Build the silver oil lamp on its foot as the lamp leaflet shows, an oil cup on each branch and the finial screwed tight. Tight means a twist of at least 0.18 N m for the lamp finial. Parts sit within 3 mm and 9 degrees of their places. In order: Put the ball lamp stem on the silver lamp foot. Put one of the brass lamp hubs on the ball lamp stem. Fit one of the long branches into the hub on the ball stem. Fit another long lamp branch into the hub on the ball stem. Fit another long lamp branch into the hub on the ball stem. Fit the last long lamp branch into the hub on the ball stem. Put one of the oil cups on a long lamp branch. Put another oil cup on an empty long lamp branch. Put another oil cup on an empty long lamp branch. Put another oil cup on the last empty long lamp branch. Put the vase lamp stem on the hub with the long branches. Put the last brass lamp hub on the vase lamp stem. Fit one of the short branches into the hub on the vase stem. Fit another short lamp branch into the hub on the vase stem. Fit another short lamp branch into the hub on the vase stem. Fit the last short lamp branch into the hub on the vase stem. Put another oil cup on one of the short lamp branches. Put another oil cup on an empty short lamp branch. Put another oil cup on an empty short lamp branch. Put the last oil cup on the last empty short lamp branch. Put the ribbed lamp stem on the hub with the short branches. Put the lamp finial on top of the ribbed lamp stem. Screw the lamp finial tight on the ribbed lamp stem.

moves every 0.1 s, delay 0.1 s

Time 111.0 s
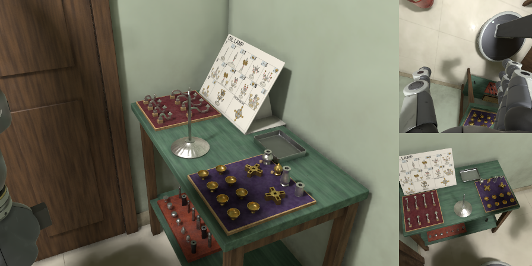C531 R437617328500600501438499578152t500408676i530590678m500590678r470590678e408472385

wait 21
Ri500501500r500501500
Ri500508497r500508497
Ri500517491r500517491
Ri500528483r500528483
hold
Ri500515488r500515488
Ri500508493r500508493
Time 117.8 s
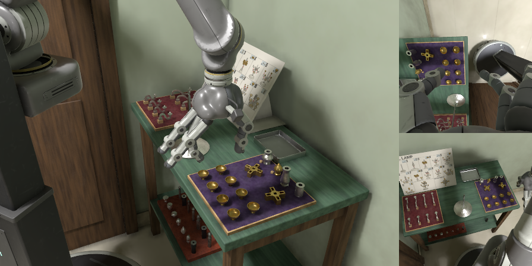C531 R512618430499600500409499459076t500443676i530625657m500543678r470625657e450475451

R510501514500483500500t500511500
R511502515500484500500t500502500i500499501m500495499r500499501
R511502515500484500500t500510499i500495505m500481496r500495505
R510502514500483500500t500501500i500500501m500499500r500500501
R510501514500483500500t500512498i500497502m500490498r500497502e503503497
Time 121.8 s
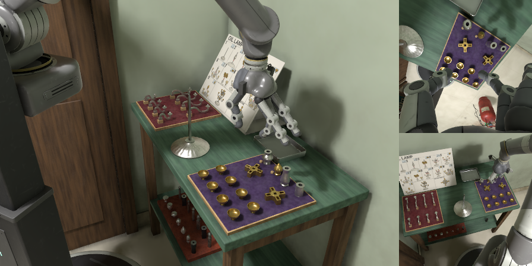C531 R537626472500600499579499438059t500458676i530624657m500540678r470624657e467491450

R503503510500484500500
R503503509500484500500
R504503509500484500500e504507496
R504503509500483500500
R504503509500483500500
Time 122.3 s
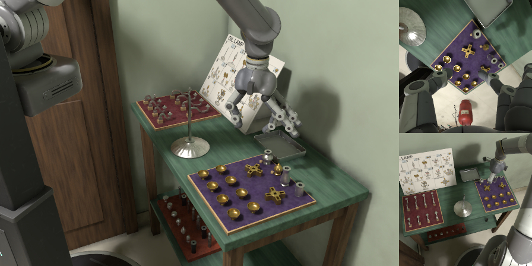C531 R539628477501600499594499466059t500458676i530624657m500540678r470624657e469494450

R503503509500484500500
R504503509500484500500
R504502507500486500500
R503502505500488500500
R502501504500491500500
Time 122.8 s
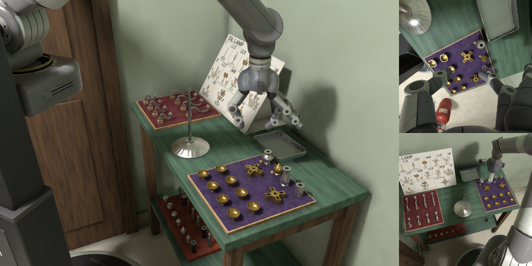C531 R541629482500600499600500496059t500458676i530624657m500540678r470624657e472498450

R501501503501495500500
R501500502501498499500
hold
R500499500500500500500
hold
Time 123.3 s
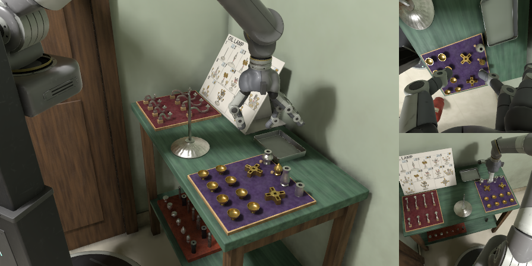C531 R542630483501600500600499506059t500458676i530624657m500540678r470624657e472498450

hold
R500502501499497499500t500504500m500496500
R500504502497493498500t500503500i500499501m500494499r500499501
R501506504496489496500t500512498i500495505m500481496r500495505
R502507505496486495500t500503500i500500501m500496500r500500501
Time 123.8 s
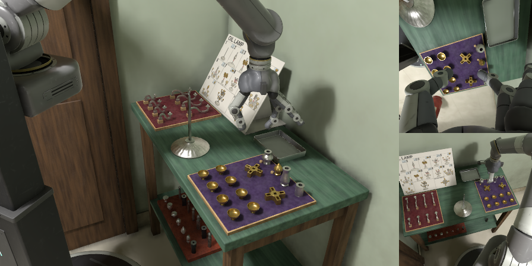C531 R542631484502600498599498511054t500460676i530624657m500537678r470624657e472499451

R502508505495485495500t500512498i500496503m500485497r500496503
R502508505495486495500t500497501i500502498m500508502r500502498
R502508506495486495500i500504496r500504496e501500509
R501508504495485495500i500503497r500503497
R501509504495485495500i500505496r500505496
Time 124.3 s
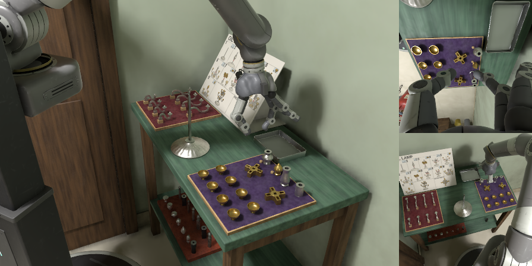C531 R543635486513599492592491538043t500465675i530620661m500531678r470620661e473498456

R502508505495485494500i500503497r500503497
R502508505495485494500
R501508504495486495500i500505496r500505496
R502509503495486495500i500505496r500505496
R502509504495485495500
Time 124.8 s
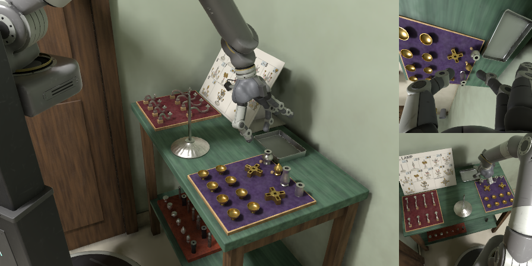C531 R544640488525596488576488564049t500463676i530619662m500535678r470620662e473498463

R501509504495485495500i500503497r500503497
R501508504495486494500e499500519
R502508503495486494500
R502509503495485495500
R502509504495485495500
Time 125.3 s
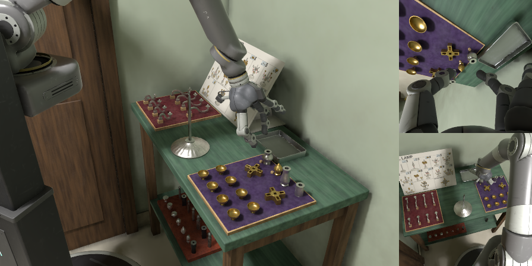C531 R546645490538592488554488583049t500463676i530624657m500535678r470624657e473498473

R502508504495485495500
R501508504495485495500
R501507503495486495500
R502508503495485494500
R502508502495485494500
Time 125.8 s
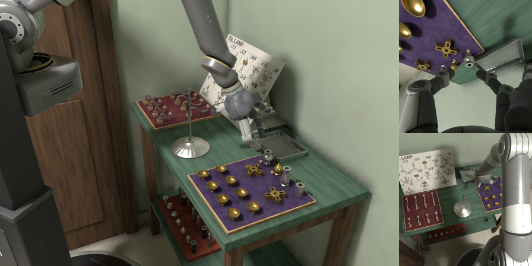C531 R547650492549587492527494596049t500463676i530625657m500535678r470625657e474501480

R502507503496487495500
R502506503497489496500
R501505502498492497500
R501503501498495498500
hold
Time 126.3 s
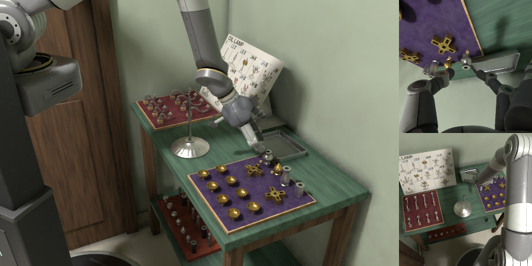C531 R548653493557582498505499600049t500463676i530625657m500535678r470625657e477505473

R500500501500499500500
hold
hold
R501502500
R503505500
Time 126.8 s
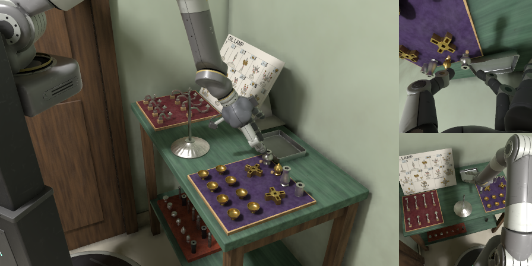C531 R548654493557582498502500600049t500463676i530625657m500535678r470625657e477506473

R505508499
R506510499
R506510500500500499500
R506510501
R506508500
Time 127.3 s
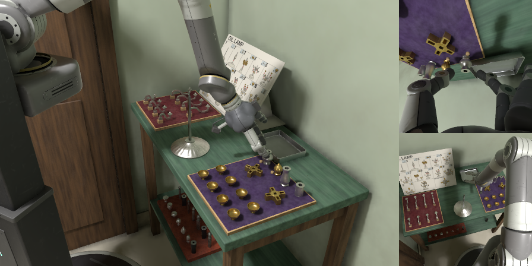C531 R551658493558582498502500600049t500463676i530625657m500535678r470625657e480510473

R505507499501500500500
R503506499
R503504500
hold
hold
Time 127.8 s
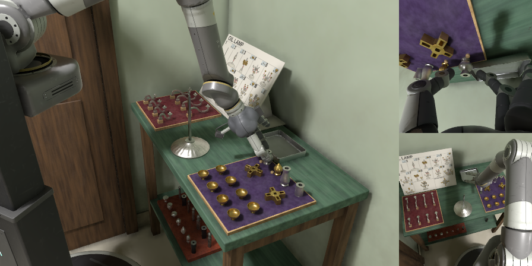C531 R553662493558582499502500600049t500463676i530625657m500535678r470625657e482514472

hold
Rt500504500m500496500
Rt500505500m500495500
Rm500495500
Rt500505500m500495500
Rt500505500m500495500
